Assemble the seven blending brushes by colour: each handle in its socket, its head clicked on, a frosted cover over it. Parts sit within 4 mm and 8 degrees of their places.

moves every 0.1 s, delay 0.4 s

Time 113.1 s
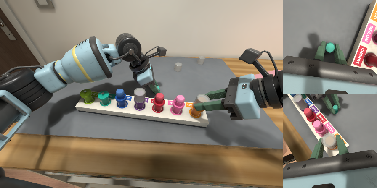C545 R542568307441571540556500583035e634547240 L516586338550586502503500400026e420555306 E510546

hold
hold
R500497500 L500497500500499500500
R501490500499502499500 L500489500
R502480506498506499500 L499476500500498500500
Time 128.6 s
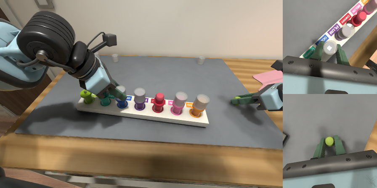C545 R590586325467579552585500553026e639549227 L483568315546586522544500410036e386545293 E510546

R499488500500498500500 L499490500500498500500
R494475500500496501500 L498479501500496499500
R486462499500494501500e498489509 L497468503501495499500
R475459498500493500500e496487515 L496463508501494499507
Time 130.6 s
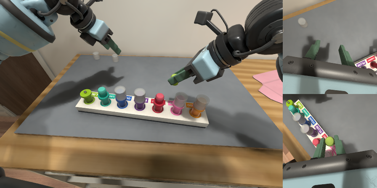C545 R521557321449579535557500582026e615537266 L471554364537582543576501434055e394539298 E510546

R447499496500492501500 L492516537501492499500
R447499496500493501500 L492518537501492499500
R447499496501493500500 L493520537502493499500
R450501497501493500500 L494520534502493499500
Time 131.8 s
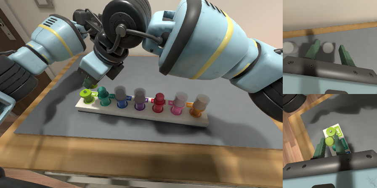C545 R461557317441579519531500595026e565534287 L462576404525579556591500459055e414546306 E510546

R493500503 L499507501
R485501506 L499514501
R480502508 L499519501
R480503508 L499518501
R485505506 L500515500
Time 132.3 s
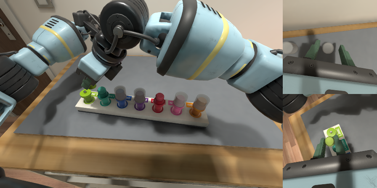C545 R461557317441579519531500595026e563534287 L462576404525579556591500459055e414547306 E510546

R491509503 L500509500500500500478
R496514501 L500505500
R499517501
R501514500
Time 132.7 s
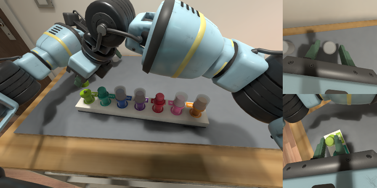C545 R452558320441579519530500595026e555534287 L462583405525579556591500459055e414550305 E510546

R501511500
R500509500
R499509500
R500512500
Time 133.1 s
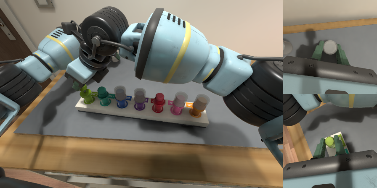C545 R451564321441579519531500595026e554537287 L462585405525579556591500459034e414551305 E510546

R500516500 L500500500
R500520500
R500523500e499506500
R499525500
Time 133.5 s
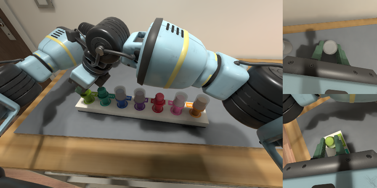C545 R451566321440578519531500595026e555539287 L462585405525579556591500459034e414551306 E510546

R500524500
R500525500
hold
hold
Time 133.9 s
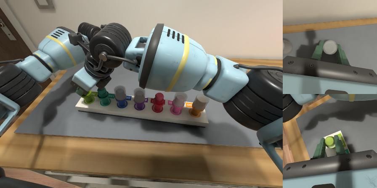C545 R451568322439576520531499595026e556540288 L462585405525579556591500459034e414551306 E510546

hold
hold
L499502503
hold
hold
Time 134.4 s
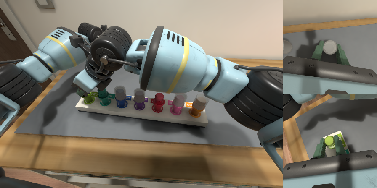C545 R451569322438576521531499595026e556541288 L462585405525579556591500459034e414551306 E510546

hold
R500512500
R500504500
R500498500
R500494499
R500494499
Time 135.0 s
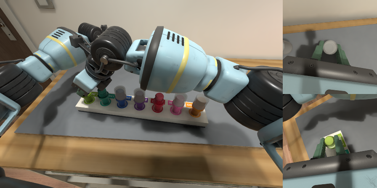C545 R451569322438576521531499595026e556541288 L462585405525579556591500459034e414551306 E510546

R500498499 L500501500
R500503499
R500506499499500500514
R500505499
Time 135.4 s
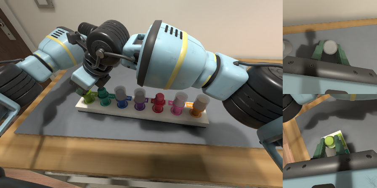C545 R451567321441578519531500595026e555538287 L462585405525579556591500459034e414551305 E510546

hold
hold
L500500500
L500495498500501500500
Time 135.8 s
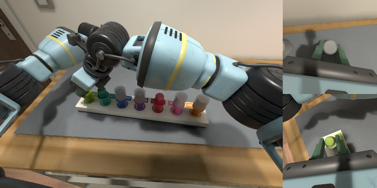C545 R451569321441579519531500595040e555539287 L462585405525579556591500459034e414551305 E510546

R500499500500501500500 L500488495500503500500
R502492500501502500500 L499480486500506500500
R505482502501504500515 L499477476500508500500
R515471508501509501500 L498479468500509500500
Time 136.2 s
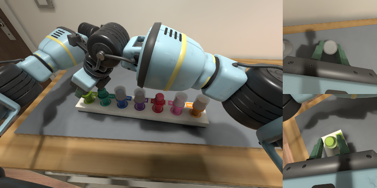C545 R451569321441579519531501595040e555539287 L462585405525579556591500459034e414551305 E510546

R526465513502512501500 L499482465500510499500
R537470521502513501500 L499485464500510499500
R544481526502513501500 L499486463499510500500e472496486
R548491529502514501500 L499487462499510500500e474496486
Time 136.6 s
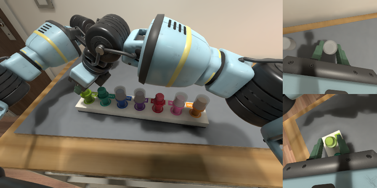C545 R452564322442578522535500594040e556537287 L462577397530579554587500451034e408549304 E510546

R549496529502514501500 L499487462500510500500e475495486
R549500529502514501500 L499489462500510500500e477496486
R549502530503514501500 L499489462499510500500e480499486
R549503530502514501500 L499488461499511500500e480497485
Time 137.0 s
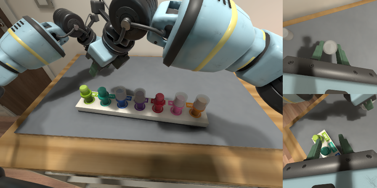C545 R469553331446576536553498585055e567530286 L461570381538579549579500439034e395548298 E510546

R550505530502514501500 L499489461499511500500e481497485
R549507530502514501500 L498490461500510500500
R549507530502513501500 L499490461500510500500
R549508530502513501500 L499490461499510500500
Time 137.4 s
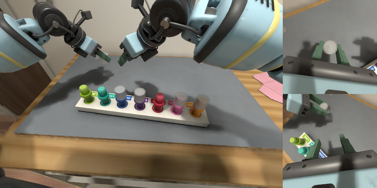C545 R491552344453573549570496571055e581530284 L461565365545578543569500428034e385547292 E510546

R549508530502514501500 L499491461499510500500
R549508530502514501500e516503492 L498491461499510500500
R549509529503514501500 L498492461500510500500e486495484
R548509529503514501500 L499492460500510500500e487494484
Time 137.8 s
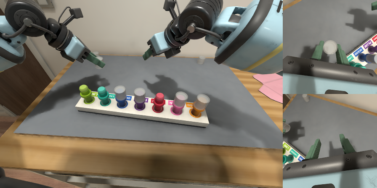C545 R512555357463571560583496556055e591533280 L460560348550578536557501418034e377545285 E510546

R548509529502514501500 L499494461500510500500e488495484
R549513529502514501500 L498500464499509500500e488498484
R549510529503514502500 L498504470499508499500e489498484
R548512529502514502500 L499507481499506500500
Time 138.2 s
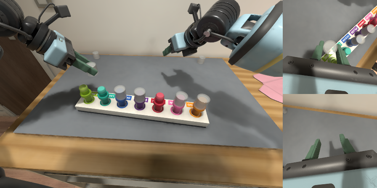C545 R534558370475568569593496537055e598535277 L459556331555579528545501411034e370544278 E510546

R547511529502514501500 L500507491500504500500
R548513529502514501500 L500506497
R547515528502514501500
R542516525502513501500
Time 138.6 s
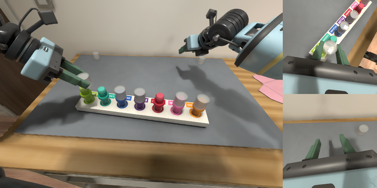C545 R557563384490565575599498515055e600538277 L459557316558579520532500405034e364543270 E510546

R535517521502511501500
R522515513502508500500
R511513506501505500500
R503507502
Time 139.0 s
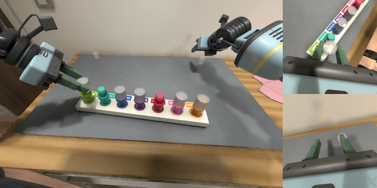C545 R578569396505563578600500494055e594541279 L459558315559579519531500405034e364543269 E510546

R500502501
hold
hold
hold
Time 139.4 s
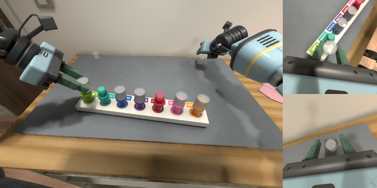C545 R584574400511562578599500486055e590544281 L459558315559579519531500405034e364543269 E510546

hold
L501499500
L501499499
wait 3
R499507500 L508500502
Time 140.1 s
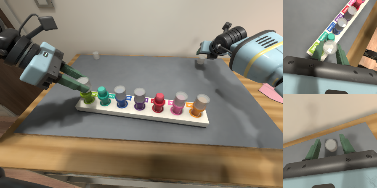C545 R584574400511562578599500486055e590544281 L459558315559579519531500405034e364543269 E510546

R498514500 L516501505
R499519500 L520502506
R500518500 L519502506
R500514500 L514502504
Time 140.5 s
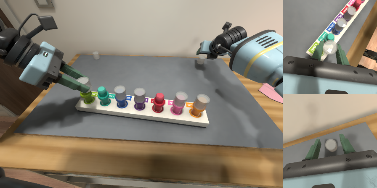C545 R584574400511562578599500486055e590544281 L459558315559579519531500405034e364543269 E510546

R499509500500501500478 L509503503
R499505499 L504506501
L501510500
L499512500
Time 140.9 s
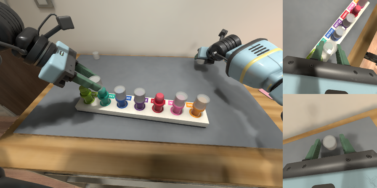C545 R584582400511562578599500486055e589548281 L468559317559579519531500405034e370544278 E510546

L499513500
L500513500
L501512500
L500508500
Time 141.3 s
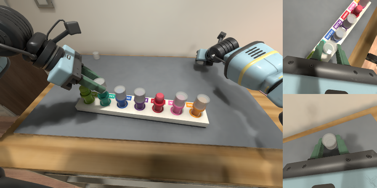C545 R583583400511562578599500485035e589548281 L469562317559579519531500405034e370546278 E510546

L500505500
hold
R500500501
hold
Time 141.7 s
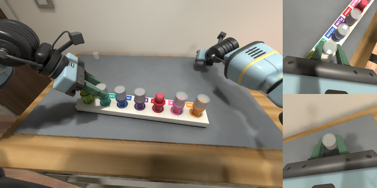C545 R583583400511562578599500485035e589548281 L469567317559579519531500405034e370547277 E510546

hold
L500503500499500501514
hold
hold
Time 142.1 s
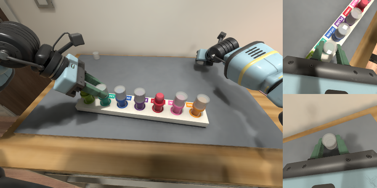C545 R583584400511562578599500485035e589548281 L469567317559578520531500405034e369548277 E510546

hold
R500499499500499500500 L500498500
R498493497500497500500 L499491501500497500500
R496485494501494500500 L498481502500494500506
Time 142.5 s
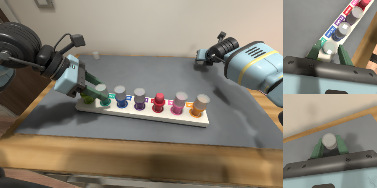C545 R583583400511562578599500485035e589548281 L469568317558579519531500405048e370548277 E510546

R489478483501490500500 L496467504500490500500
R483475470500487500500 L494457510500487500500e506481508
R479476462500485500500 L489459523500485500500
R476479460500484500500 L485468536500484500500
R474483459500483500500 L482482545500484500500
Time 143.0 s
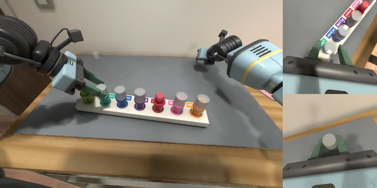C545 R582580398508561579600500490035e593547280 L468564318557579521535500406054e370546278 E510546

R474485458500483500500e528494476 L481494550500484500500
R474486457500484500500e524493478 L481503551501483500500
R474486457500484500500 L481508551501483500500
R474486456500483500500 L481512551500484500500
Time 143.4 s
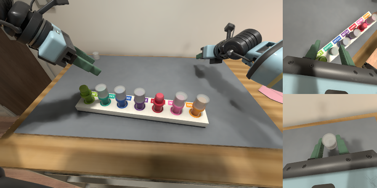C545 R572570381489561578599500514035e612544268 L463546330551579535557500418054e374539283 E510546

R474486457499483500500 L481514551500484500500
R473487456499483500500 L482517550501484500500
R473487456500483501500e512495485 L483518549501484500500e514501511
R474488455500483501500e511494485 L482518549501483501500
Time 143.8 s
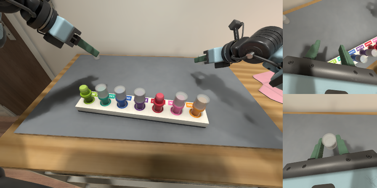C545 R561564362471561574593499537035e621542259 L455548352541579546575499434054e378540286 E510546

R474488455500483500500 L482518549501483501500
R473489456499483500500 L483520549500484500500
R473488456500483500500 L483521548500484500500
R474489455500483500500 L483523547501484500500
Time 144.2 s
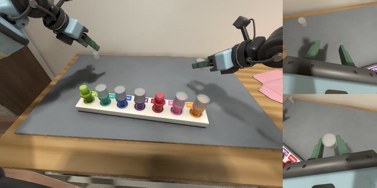C545 R551560346456561566583499556035e626541254 L448554371531579553587499451054e382541290 E510546

R474490455500483500500 L484524546501484501500
R476491459499485500500e502494497 L486525541501485501500
R479494464499487500500 L489523533501487500500
R485498474500490501500 L492520521501491500500
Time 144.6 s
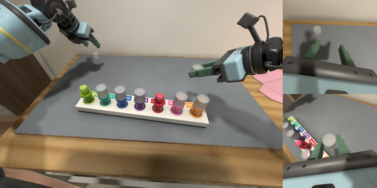C545 R539554324440561551564499577035e629540248 L439563394515579559597499476054e396542299 E510546

R491501485500494501500 L496515510501495501500
R496501494 L499509504
R498501498500499500500 L500503501500499500500
hold
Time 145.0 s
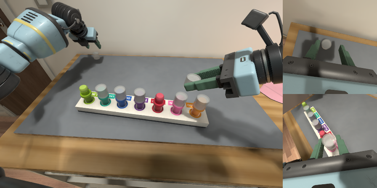C545 R530551309432562539549499587035e630538248 L434572409503579561600499495054e407543304 E510546

R500500500
R499500501 L501501500
R494500503 L500507500
R488500505 L499514500
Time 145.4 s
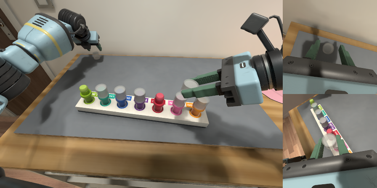C545 R528552305429561535544499590035e630539248 L432576412500579561600500500054e410544305 E510546

R481500508 L498518500
R476500511499500500500 L499519500
R475501511 L500514500
R476503510 L500509500501500500478
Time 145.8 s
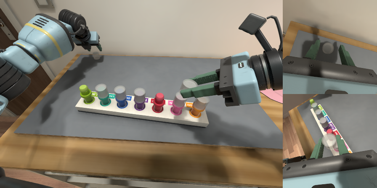C545 R526552305429561535544500590035e628539250 L433578412500579561600500500054e410545305 E510546

R483506507 L500504500
R490509505 L500501500500500500500
R496513502
R499516501e501504499 L501500500
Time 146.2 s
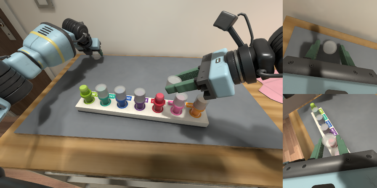C545 R516552310429562534544500590035e620538260 L432585411500579561600500500053e409549304 E510546

R500516500
R500514500
R500514500
R501514500
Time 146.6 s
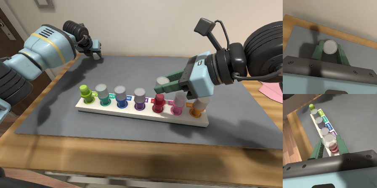C545 R512557311429562534544500590035e619540262 L432585411500579562600500500034e409549304 E510546

R501513500
R500512500
R499508500
R500504500
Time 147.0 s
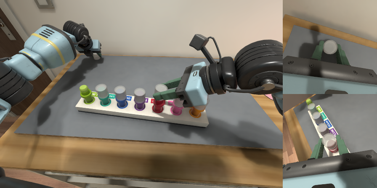C545 R512563312429562534544500590035e619543261 L432585412500579562600500500034e409549304 E510546

R500502500
hold
hold
R500502500500500500513
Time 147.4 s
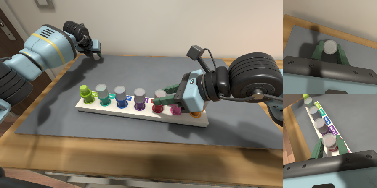C545 R512567311429562534543500590035e619545261 L432585412500579562600500500034e409549304 E510546

hold
hold
hold
R501496499499501500500 L500496498500502500500
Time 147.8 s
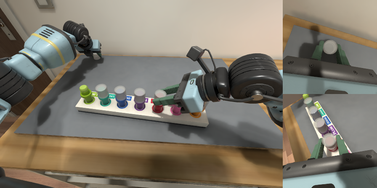C545 R512568312429561535544500590038e620545261 L432585412500579562600500500034e410549304 E510546

R503489498499502499500 L501488495500504500500
R511482496498504498500 L502480485500508500500
R523477493497507496500 L503476470500513500500
R533477490496508496500 L504476457500516500500
